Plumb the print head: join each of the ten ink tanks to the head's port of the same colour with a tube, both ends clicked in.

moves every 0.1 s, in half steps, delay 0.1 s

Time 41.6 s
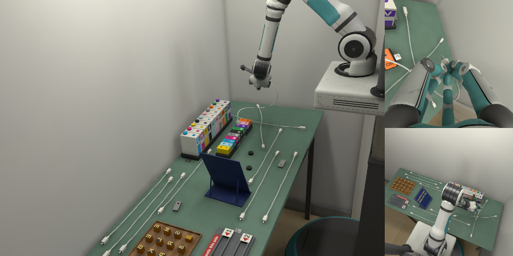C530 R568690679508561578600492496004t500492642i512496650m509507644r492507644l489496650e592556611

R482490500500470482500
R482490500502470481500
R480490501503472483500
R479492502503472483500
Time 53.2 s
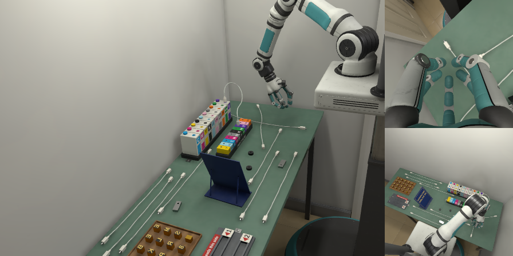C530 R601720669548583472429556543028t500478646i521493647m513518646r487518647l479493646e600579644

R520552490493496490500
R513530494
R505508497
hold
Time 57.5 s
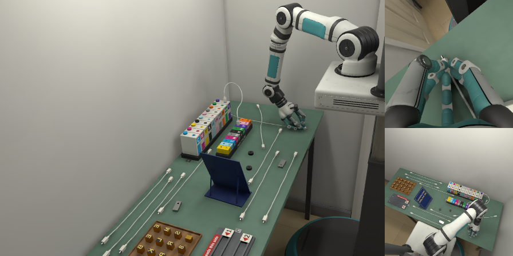C530 R617749660555578471431563537008t500484644i512493649m509504642r491504642l488493649e599603653

R505446497i475510483m491493494r510492493l523509484
R500436500
R499440498t500505498i474509482m490492493r511491492
R502462499
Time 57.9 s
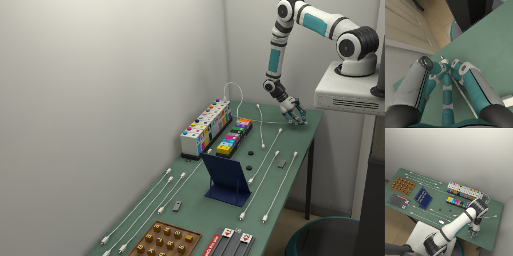C530 R618739659556577470432563537006t500489642i512495649m509507643r491507643l488495648e600594651

R502488499l524508484
hold
hold
hold
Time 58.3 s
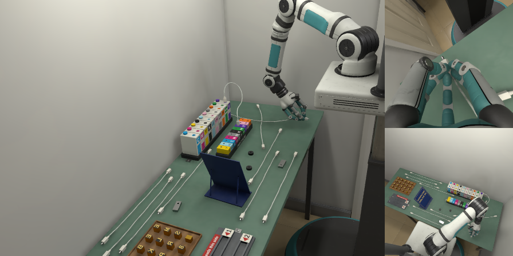C530 R618735659556577470432564537006t500489642i512496649m509507643r491507643l488496648e601590650

hold
R499468503501500502500
R497434508504500504500
R495412512513504512500
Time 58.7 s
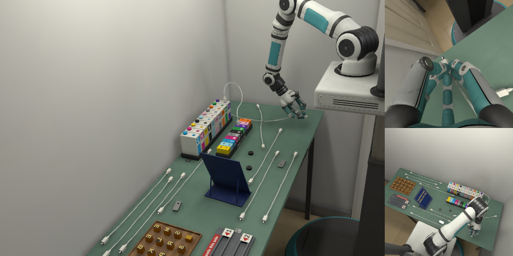C530 R618730660556578471432563537006t500489642i512496649m509507643r491507643l488496648e601587649

R491404518518506518500
R488404524522506522500
R484412530525506523500
R481420534525506523500
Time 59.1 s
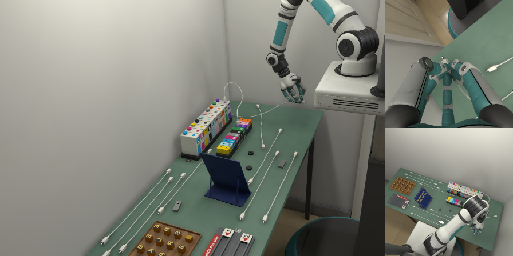C530 R615710665542589482425546548006t500489642i512496649m509507643r491507643l488496648e609565639

R480426537525506523500
R480428539527506522500
R479430542527506522500
R479434542527504522500i473509483l524508484
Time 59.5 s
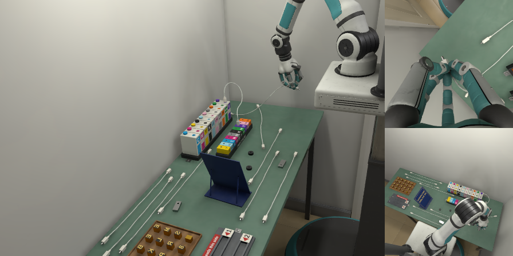C530 R609694674525597499422521559006t500490642i512496649m509507643r491507643l488496648e619549627

R480434544527504522500
R485434546526506521500
R492434547526508521500
R504436547527510522500t500504498i472510483m490491492
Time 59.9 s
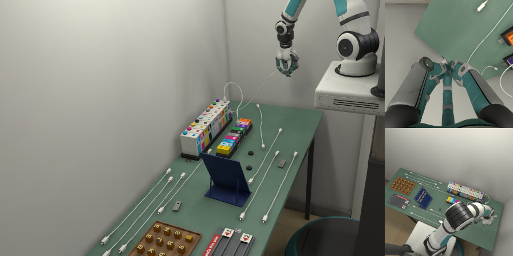C530 R605679685510598518423496564005t500490642i511496650m508507643r491507643l488496649e626541616

R515436548527512522500
R529440548525514519500
R540444549526516516500i472510482r512490491l525508483
R553450547526518516500i471510482
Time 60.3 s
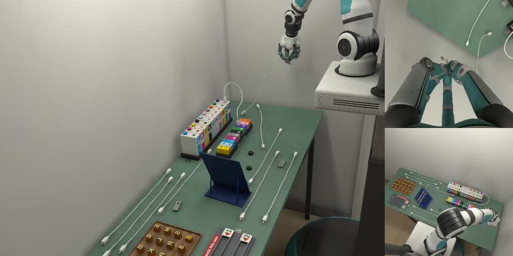C530 R608665697498593537432471567005t500492641i511496651m508507643r491507644l488496649e634536606

R564456542524518517500m490490492
R569470535523518515500
R563490522520516512500i471510482
R514524493514502511500r512489491
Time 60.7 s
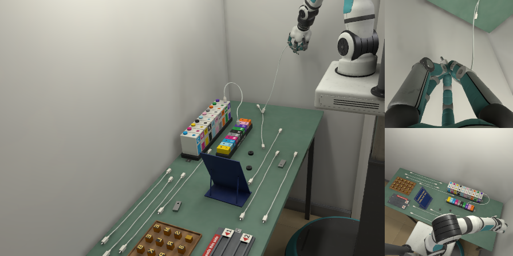C530 R622657706493584554446451569004t500492641i511496651m508507644r491507644l488496649e640533601

R465554462508490512500
R442566446503486510500
R438568444500484509500t500503498i470510482l526508483
R442570442498486510500
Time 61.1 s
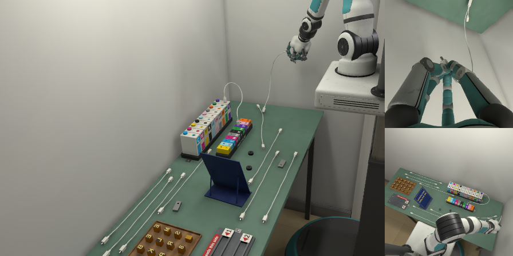C530 R614669698483580557446444563004t500492641i511496652m508507644r491507644l488496649e639534605

R449574438496488509500
R460578437493492508500
R467580438493494508500t500503499
R466578437494492510500
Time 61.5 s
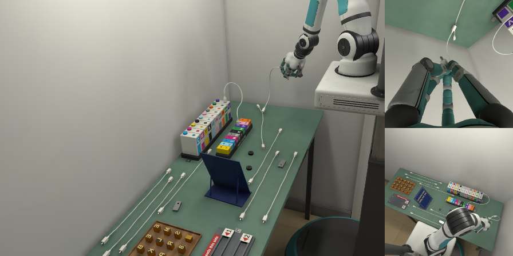C530 R604686685474581553446442561003t500492641i511496652m508507644r491507644l488496649e633539615

R457570437494488510500m490490491
R440554438497484508500i469510482
R423540440503482510500
R414528445504480512500
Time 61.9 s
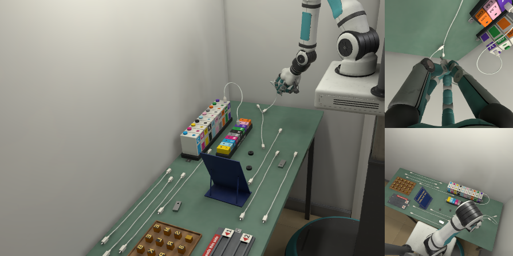C530 R594699673465580548444441558003t500493641i511496652m507507644r491507644l488496649e623548627

R410520449506476513500l527509482
R407516453507476514500r512489490
R408516455508478516500
R408520455508478516500
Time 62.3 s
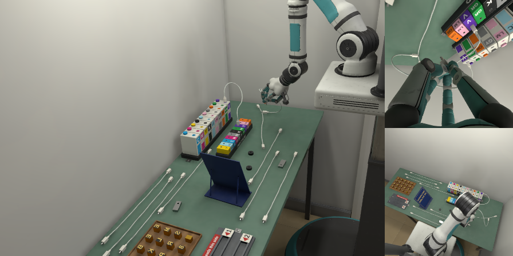C530 R573704661451575545441433546003t500493641i510497652m507507644r491507644l487496649e607556629

R409526456507478514500
R415538460505480515500
R421552468505484515500
R429564484505490513500
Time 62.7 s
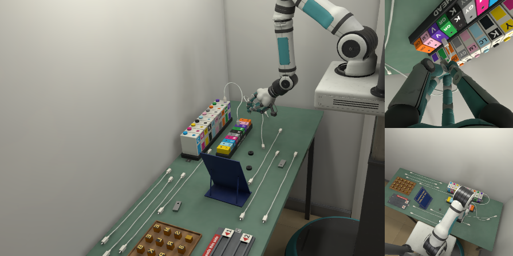C530 R550712650435565539443424532003t500493641i510497652m507507644r491507644l487496649e591568627

R437568503506494513500
R449556514504496509500
R463536516
R481516512
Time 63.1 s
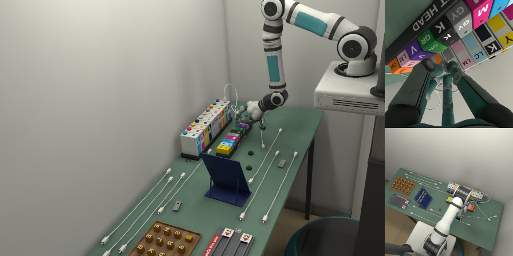C530 R536726651428558538448419526003t500493641i510497652m507507644r491507644l487496649e579586629

hold
hold
hold
hold
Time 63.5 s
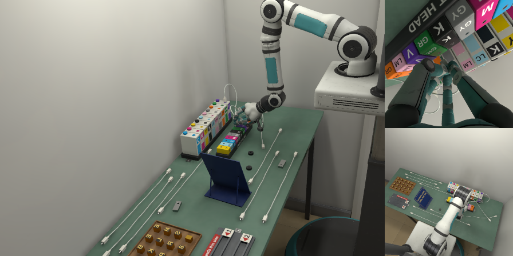C530 R534727652428558538448419526003t500493641i510497652m507507644r491507644l487496649e578589629

hold
hold
R503498501
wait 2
R504504498501500502500
R504512496502500504500
R503516496502500504500
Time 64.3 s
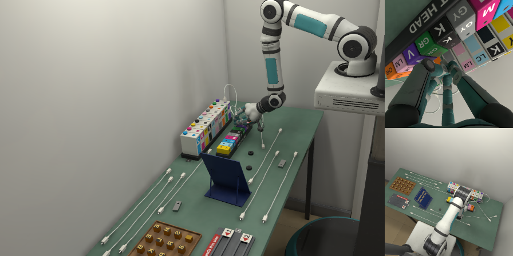C530 R535728652428558538448418526003t500493641i510497652m507507644r491507644l487496649e578589629

R502512499502500504500
R504512498502500504500
R506512499502500504500t500502499i469510481
R506512499m491488491
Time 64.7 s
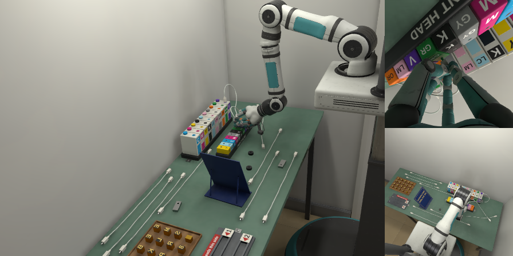C530 R535730651426555539451416525003t500494641i511498652m507508644r491507644l488497649e577594630

Rt500502499r513488490
hold
Rr513487490
Rm490487490l527507483
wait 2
Ri468508481l528508483
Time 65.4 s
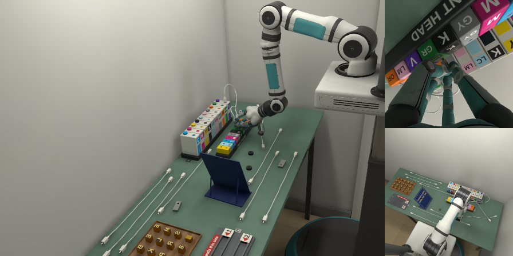C530 R535731651426554540452416524003t500495640i511498652m507509644r491508645l488497650e577595630

hold
R505510497t500507496i460511473m486481484r517481483l535510475
R505516497498500501500t500509493i455512467m483478479r519478478l539511469
R507522496499500503500t500509493r519477478l540511469
R509526496501500502500t500507495i455512467m483477479l541511470
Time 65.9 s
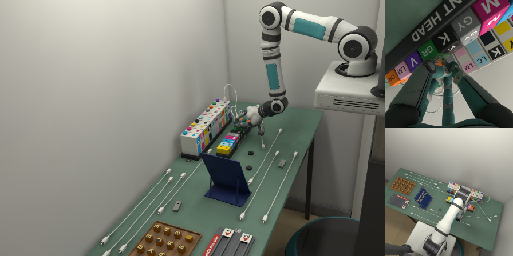C530 R535731651425553540453415524001t500498639i511499652m507509645r491508645l489498650e576596631

R507524496501500502500t500504497i455513466
R507524496l541511469
R506524495496500497500t500503498m482476478r519476477
Rl542510469
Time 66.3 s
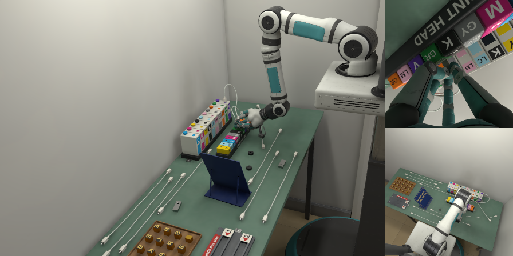C530 R536732651423549541457413522001t500501636i512500652m507510645r492509646l489499651e576601632

Rt500503498i454511466m482475477
Rt500504498r520475476l543510469
Ri453511465r520474476l544510469
Rl544510468
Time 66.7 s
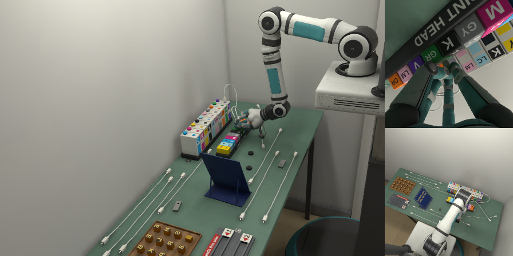C530 R536732651423548542457412522002t500501637i512501652m507510646r492510646l489500651e576601632

Rt500504497m481474476
R498500501500500500500m481473476r520473475l544510467
Rt500504497
Ri452512464m480474476l544511467
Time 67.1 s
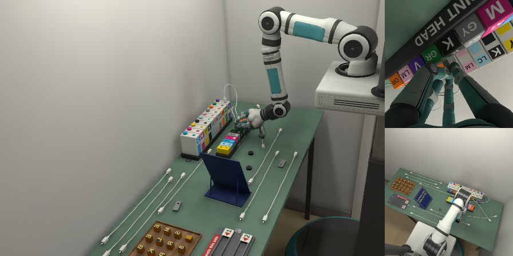C530 R536732651423548542458412522001t500501637i512500652m508510646r493509646l490499652e576601631

Rt500506496r520474475
R500504500
R500504500496498497500t500505496i454512466m481476477r519475476l543512468
R496502502491498487500t500498501i467508479m487484486r513484486l530508481
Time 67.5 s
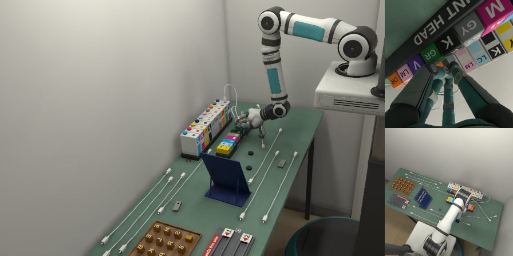C530 R536732651423548542457412522000t500501638i512499652m508509646r493508646l490498652e576601631

R492502502488498481500t500488505i491500491m497498496r503498496l504500494
R492502502492498488500t500482507i508495496m503506500r496507500l493496494
R492504502t500484507i511494496m504508501r496508501l491496494
Rt500490504i508496494m505509503r497509502l492496494
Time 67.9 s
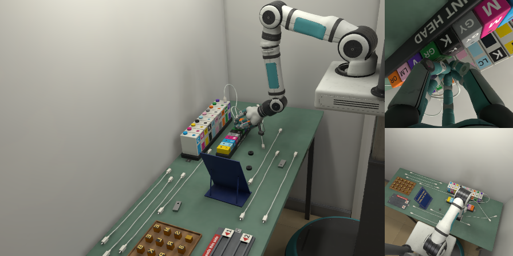C530 R535732651427557538450418526010t500487644i514496649m508510644r491510645l486496648e577595630

R500496500i503498497m504507502r498508502l495498498
R513488494t500495502i499500499m501502501r499506501l499499501
R529478486t500494501i501500501m501502500r498503500l498499502
R545466478500500500500r499500500
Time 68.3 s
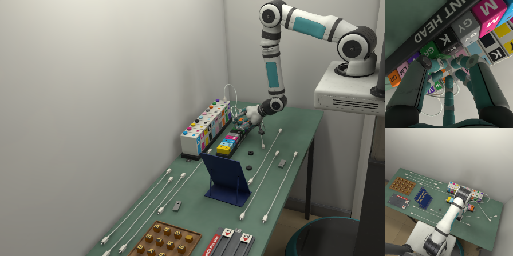C530 R536731650427557538449418526026t500481646i519494646m512517647r488518647l481493646e577594630

R546464477t500498501m501501500
R529478486t500500501
Rt500501500
hold
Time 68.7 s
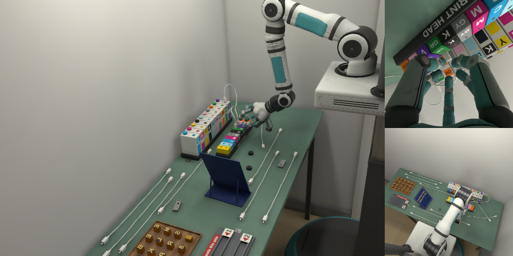C530 R544725647427557538449418526028t500478647i520494646m513518647r487518647l479493646e580588631

hold
R503472501496506502500
R503444501494514505500
R504434500491522509500
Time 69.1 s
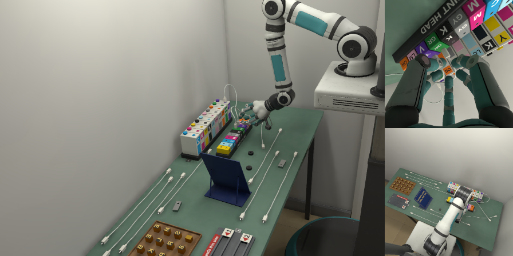C530 R543721647428557539451418529028t500478647i520494646m513518647r487518647l479493646e580586630

R504438500488528511500
R504442503487530513500
R504444503486530516500
R504446503487530518500
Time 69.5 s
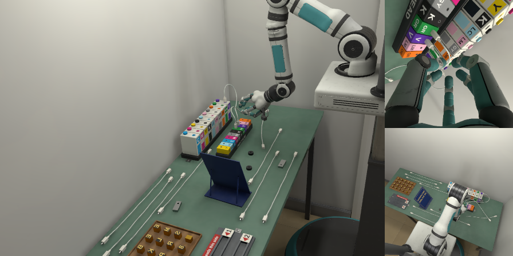C530 R544707647432555549466418546028t500478647i520494646m513518647r487518647l479493646e582573621

R504448503488528517500
R504452503488528517500
R504454503488528520500
R504456504488528520500
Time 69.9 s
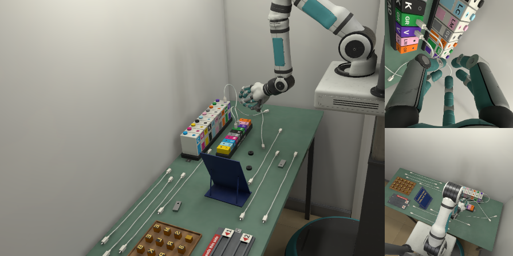C530 R545696648437551558489420559028t500478647i520494646m513518647r487518647l479493646e585563613

R505458506489526519500
R509462509490526521500
R510464511488526521500
R511466513488526521500
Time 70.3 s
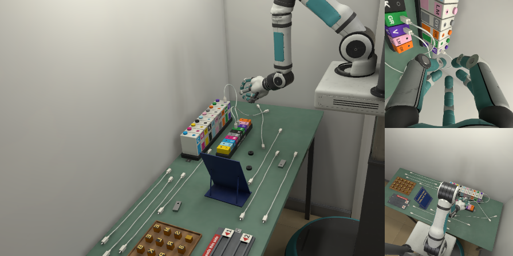C530 R546687650442547566514426566028t500478647i520494646m513518647r487518647l479493646e588557606

R512470514490528521500
R513474518490528521500
R514476520490526521500
R518480522490528521500
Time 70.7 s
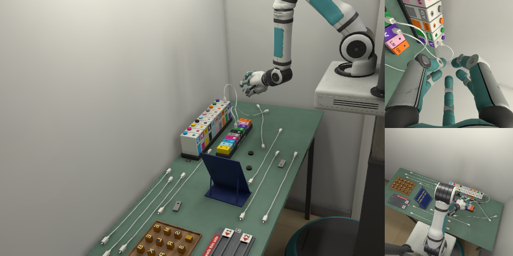C530 R548681654449545574539436566028t500478647i520494646m513518647r487518647l479493646e591552603

R518484522490528521500
R516486523492528520500
R519488524492528520500
R519490524490526521500
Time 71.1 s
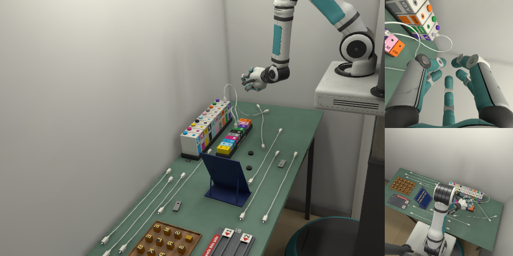C530 R552678659459543580562448559028t500478647i520494646m513518647r487518647l479493646e593551601

R519492524490526521500
R519494524492528520500
R518496522495528521500
R516498523493528521500
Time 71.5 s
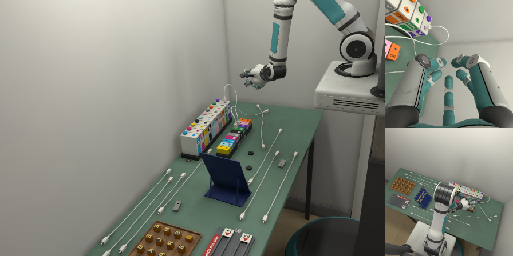C530 R556676664469543585580463547028t500478647i520494646m513518647r487518647l479493646e594550602

R518498522493528521500
R518498522495528521500
R518500522495528521500
R516500523496526522500
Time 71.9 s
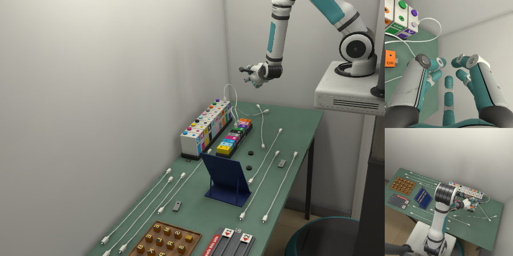C530 R559676669481543588593480530028t500478647i520494646m513518647r487518647l479493646e594551603

R516498523496526522500
R518498522496528522500
R518498522496528522500
R516500523497528521500
